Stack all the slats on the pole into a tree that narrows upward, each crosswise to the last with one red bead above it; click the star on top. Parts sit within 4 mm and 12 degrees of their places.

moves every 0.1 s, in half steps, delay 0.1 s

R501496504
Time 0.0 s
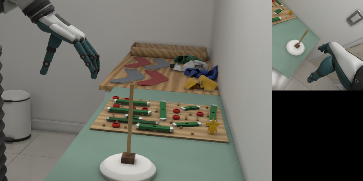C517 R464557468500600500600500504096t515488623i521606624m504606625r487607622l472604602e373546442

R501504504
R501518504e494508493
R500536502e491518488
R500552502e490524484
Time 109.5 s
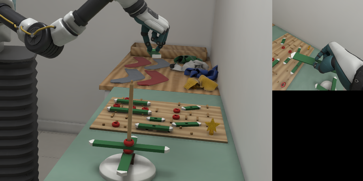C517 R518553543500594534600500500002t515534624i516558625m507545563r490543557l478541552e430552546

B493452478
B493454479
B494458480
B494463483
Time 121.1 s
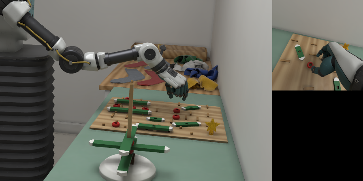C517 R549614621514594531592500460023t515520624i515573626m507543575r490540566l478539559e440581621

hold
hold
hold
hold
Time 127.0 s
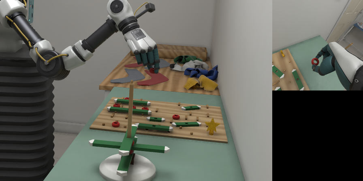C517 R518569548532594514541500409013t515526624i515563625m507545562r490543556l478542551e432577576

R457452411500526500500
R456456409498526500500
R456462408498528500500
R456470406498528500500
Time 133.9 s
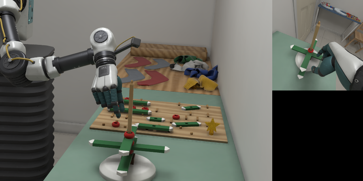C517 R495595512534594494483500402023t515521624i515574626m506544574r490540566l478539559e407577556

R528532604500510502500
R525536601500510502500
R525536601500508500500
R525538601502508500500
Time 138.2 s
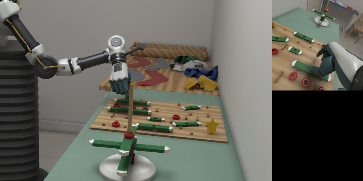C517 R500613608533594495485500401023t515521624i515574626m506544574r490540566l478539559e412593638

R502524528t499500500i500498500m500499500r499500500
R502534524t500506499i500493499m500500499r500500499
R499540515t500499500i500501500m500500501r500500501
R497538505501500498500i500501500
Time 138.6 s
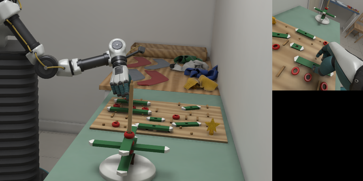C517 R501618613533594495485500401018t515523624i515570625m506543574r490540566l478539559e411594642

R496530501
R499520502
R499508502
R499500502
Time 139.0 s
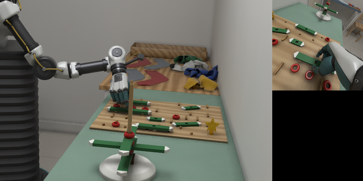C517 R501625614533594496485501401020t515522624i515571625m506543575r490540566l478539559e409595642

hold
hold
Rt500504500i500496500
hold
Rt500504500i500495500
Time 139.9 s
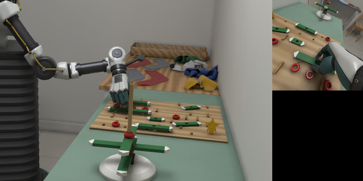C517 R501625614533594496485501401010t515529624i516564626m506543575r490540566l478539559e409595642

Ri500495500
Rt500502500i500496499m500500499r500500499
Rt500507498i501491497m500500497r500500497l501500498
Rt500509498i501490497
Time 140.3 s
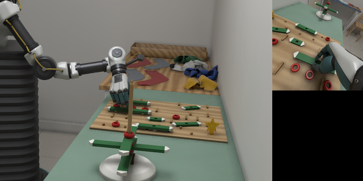C517 R501625614534594496485501401005t516531624i516559625m506543574r490540566l478539559e409595642

Rt500509498i501492498m500500497r500500497l501500497
Rm500500497r500500497
Rt500510497i501490497m500500497r500500497l501500498
Rt501511496i502489496m500500497r500500497l500500498
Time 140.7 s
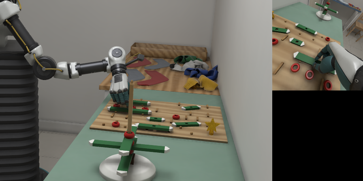C517 R501625614534594496485501401002t516533624i516557625m506544570r490540562l479539556e409595642

R499496502t500512496i502488495m500500497r500500497l500500498
R499488502t501514496i503487495m500500497l500500498
R498472500t501513496i502488495m500500497r500501498l500501498
R500446498t501508498i501493498m500500497r500501498l500501498
R500426492t501506498i500495498
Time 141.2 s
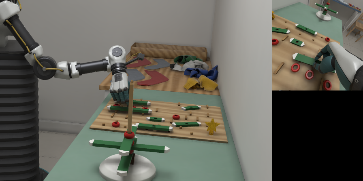C517 R501623614533594496485501401002t515533624i517557625m506544566r490540559l479540553e410595642

R507412476498498500500m500501498r500501499l500501499
R510408457498494500500
R515408441500492500500t500506498r499502499
R516412435500492500500
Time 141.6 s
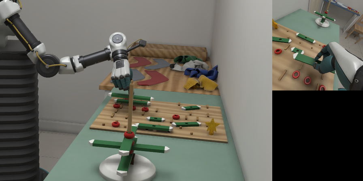C517 R502607609533594496487500401003t515533624i516557625m506545563r490541557l478541552e415591638

R515410433500492500500
R516412435500492500500
R516412435498492499500
R517412432498492499500
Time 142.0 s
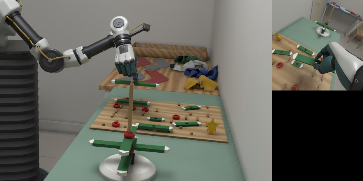C517 R506590595533594498492501400003t515533624i516557625m506545563r490543556l478541551e421584627

R517412432500492500500
R515412433500492500500
R515412433498492499500
R516412435498492499500
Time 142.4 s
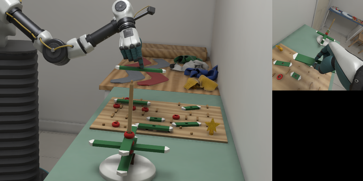C517 R510573581533594500498501400003t515533624i516557625m506545563r490543556l478541551e428572617

R516416437500492498500
R514422443500492498500
R509442457
R504460472498496500500
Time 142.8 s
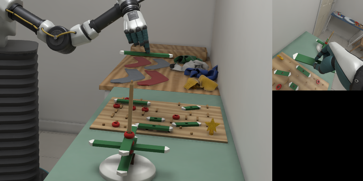C517 R514557568534594501504500400003t515533624i516557625m506545563r490543556l478541551e433559612

R502480489
hold
hold
R497496503
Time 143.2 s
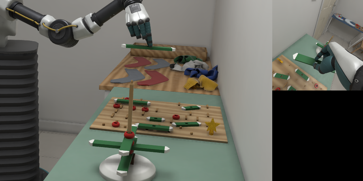C517 R515552564533594502506500400003t515533624i516557625m506545563r490543556l478541551e435554611

hold
B500498499
B500491495
B499481490
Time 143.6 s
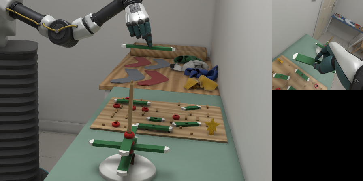C517 R515552564534594501506499400003t515533624i516557625m506545563r490543556l478541551e435554611

B499471485
R498500492502500500500 B498463480
B498457477
R496496501 B497452475
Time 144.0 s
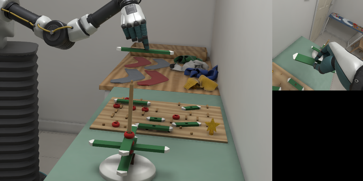C517 R511552543534594500501500400003t515533624i516557625m506545563r490543556l478541551e434554597

B497450474
B497452474
B498455475
B498460478
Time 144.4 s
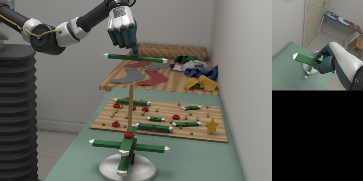C517 R502553511534594498493500400003t515533624i516557625m506545563r490543556l478541551e429554571

B498466482
B498475487
B499484491
hold
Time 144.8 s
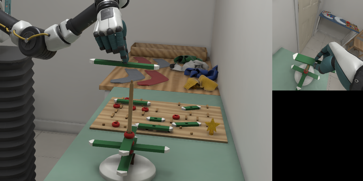C517 R496552491534594496489500401003t515533624i516557625m506545563r490543556l478541551e425554552

hold
hold
hold
hold
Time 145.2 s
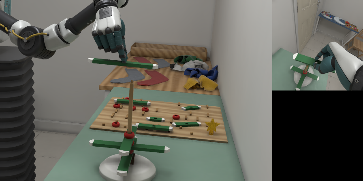C517 R496552491533594496488500401003t515533624i516557625m506545563r490543556l478541551e425554551

hold
hold
hold
hold
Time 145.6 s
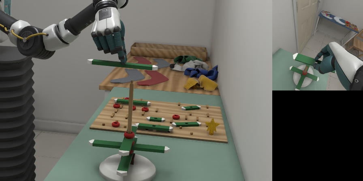C517 R495552490533594496488500401003t515533624i516557625m506545563r490543556l478541551e425554550

hold
R505500505501502498500
R514504507501504496500
R523512511503506493500
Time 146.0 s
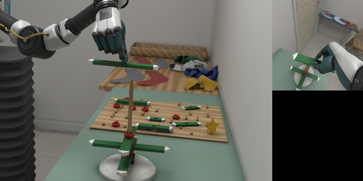C517 R496553491534594496487501401003t515533624i516557625m506545563r490543556l478541551e425554550

R527518512502508491500
R519526510
R508530506501502496500
R499528502
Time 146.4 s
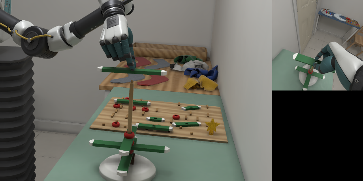C517 R501558492538592496484502401003t515533624i516557625m506545563r490543556l478541551e427554553

R496522501
R496518501
R497518503
R499514502
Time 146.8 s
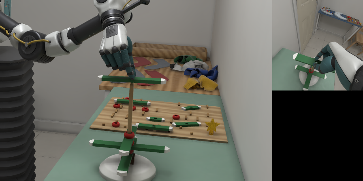C517 R501563492539592496484503401003t515533624i516557625m506545563r490543556l478541551e425558553

R499512502
hold
hold
hold
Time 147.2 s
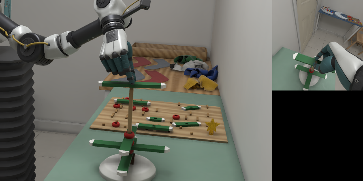C517 R502566492539592496484503401003t515533624i516557625m506545563r490543556l478541551e424560553

hold
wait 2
R495494503
hold
hold
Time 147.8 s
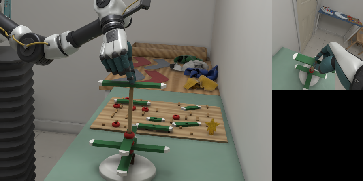C517 R501566492539592496484503401003t515533624i516557625m506545563r490543556l478541551e424560553

hold
R496510501
R496526501
R497554503
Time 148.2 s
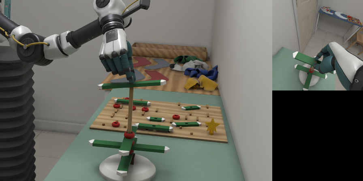C517 R501566492539592496484503401003t515533624i516557625m506545563r490543556l478541551e423560553

R499574502
R498588500
R498588500
R499584502
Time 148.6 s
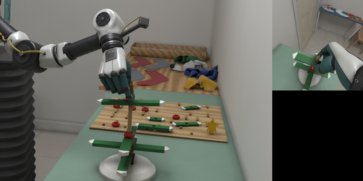C517 R501581492539592496484503401003t515533624i516557625m506545563r490543556l478541551e419567553

R497574503
R497554503
R499532502
R499512502
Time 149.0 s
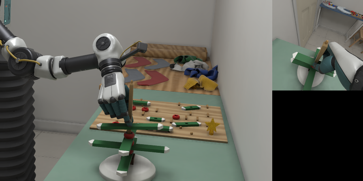C517 R501597492539592496484503401003t515533624i516557625m506545563r490543556l478541551e416573554

hold
hold
Rm500500501
Rt501502499i500500499m500500502r500500502l500500501
Rt500494500i499509500m500500504r500499504l500499503
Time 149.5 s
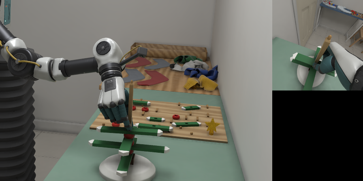C517 R501599492539592496484503401003t515533624i516557625m506545564r490543557l478541551e415573554

Rt500488501i499515501m500499505r500498508l500499505
Rt500488501i499515501m500499508
hold
Rm500500505r500500502l501500502
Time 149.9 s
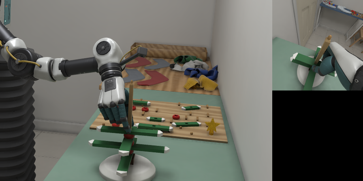C517 R501599492539592496484503401021t515522624i515572625m506544571r490541564l478540556e416573554

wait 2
Rl500500501
hold
Rl500499501
R496494501
R490482502
R482470504l501500501
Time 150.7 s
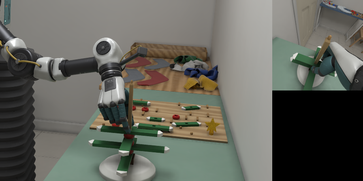C517 R501599492539592496484503401023t515520624i515574625m506544574r490541566l478539559e415573554

R465456508
R447452512
R446462525
R456480539499502502500
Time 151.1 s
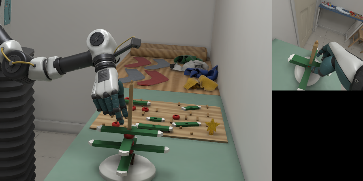C517 R495592493539592496484503401023t515520624i515574625m506544574r490541566l479539560e410575550

R471506562
R481526585500504502500
R484540600500504502500
R483542604499504502500
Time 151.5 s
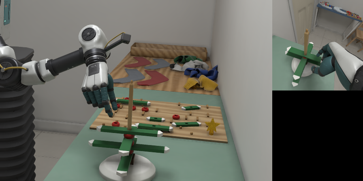C517 R488592505538592495482502402023t515520624i515574625m506544574r490541566l479539560e404582552

R484544606499502504500
R484544608501504504500
R484544606501504504500
R484544606
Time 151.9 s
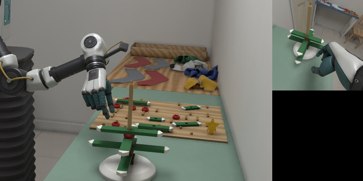C517 R485602526536593493479501402023t515520624i515574625m506544574r490541566l479539560e402593568

R483542603499502502500
R483538596499504502500
R489530575
R492518547500502502500
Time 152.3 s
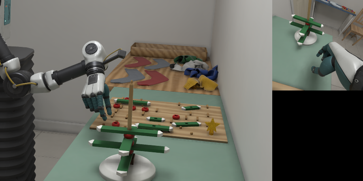C517 R482611547534594492477500403023t515520624i515574625m506544574r490541566l479539560e399599587

R495506522
R498500509
hold
hold
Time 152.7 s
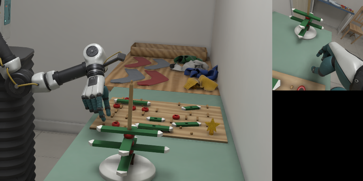C517 R481614553533594492476500403023t515520624i515574625m506544574r490541566l479539560e398600593

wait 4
R500498500
hold
hold
hold
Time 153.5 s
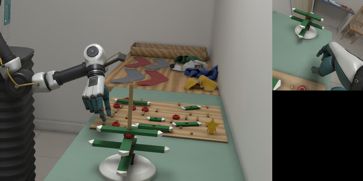C517 R482614553533594492476500403023t515520624i515574625m506544574r490541566l479539560e398600593

B499502504
B496510516
B490520534
B485530550
B481537562
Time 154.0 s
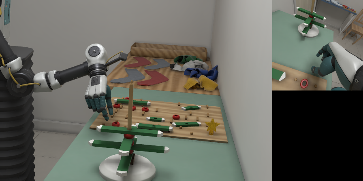C517 R484615561533594494480500402023t515520624i515574625m506544574r490541566l479539560e398600599

B480541568
B479541569
R499498496 B481537564
B484531554
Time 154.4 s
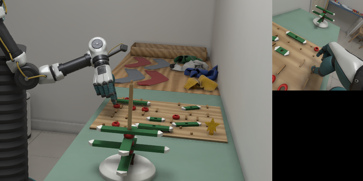C517 R486614604534594499499500400023t515520624i515574625m506544574r490541566l479539560e396600623

B489522539
B494512521
hold
hold
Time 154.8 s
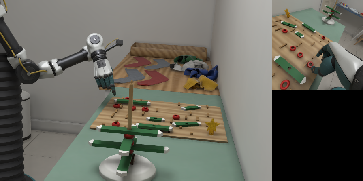C517 R483613630534594503511499401023t515520624i515574625m506544574r490541566l479539560e392600638

hold
hold
hold
hold
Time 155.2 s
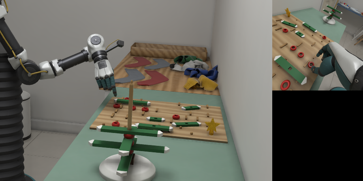C517 R484614629534594504511500401023t515520624i515574625m506544574r490541566l479539560e392600638

hold
hold
R500498500
R502506500
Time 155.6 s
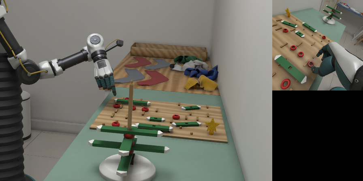C517 R484614630534594504511500401023t515520624i515574625m506544574r490541566l479539560e392600638

R506518501
R510534500
R514546499
R510546498
